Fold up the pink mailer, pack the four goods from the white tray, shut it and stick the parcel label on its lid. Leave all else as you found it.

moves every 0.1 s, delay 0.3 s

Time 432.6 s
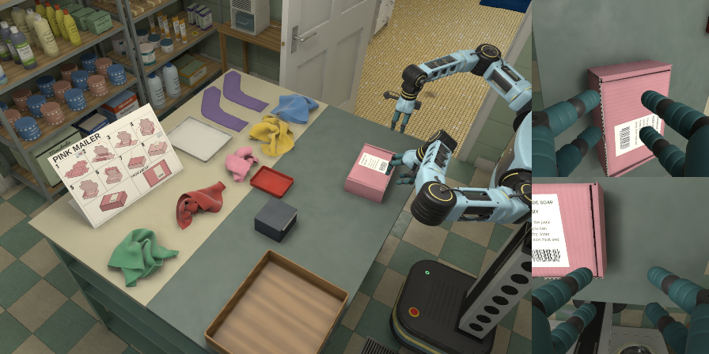C546 R636758571500600500546500589046t519469631i519531631m481531631r481469631e708702597 L619764507459588523423453544034t518525631i519475631m481474631r481526631e613705424

hold
R500499499
hold
hold
hold
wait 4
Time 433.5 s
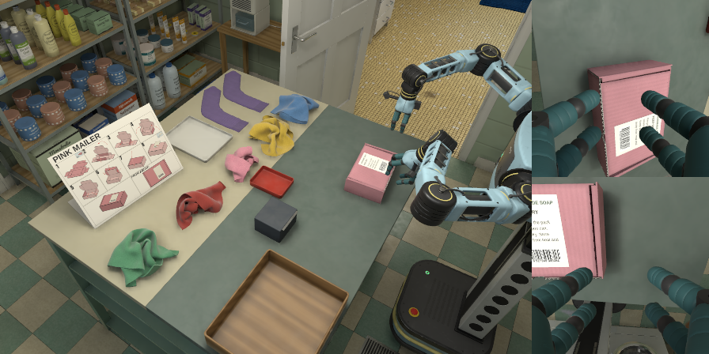C546 R635758571500600500546500589046t519469631i519531631m481531631r481469631e707702597 L619764507459588523423453544034t518525631i519475631m481474631r481526631e613705424

hold
hold
hold
hold
hold
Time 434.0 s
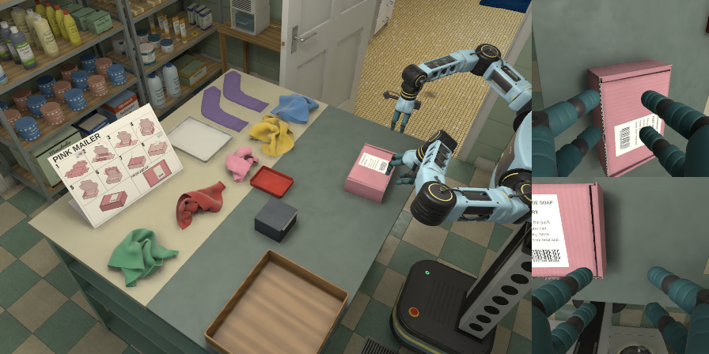C546 R635758571500600500546500589046t519469631i519531631m481531631r481469631e707702597 L619764507459588523423453544034t518525631i519475631m481474631r481526631e613705424

done
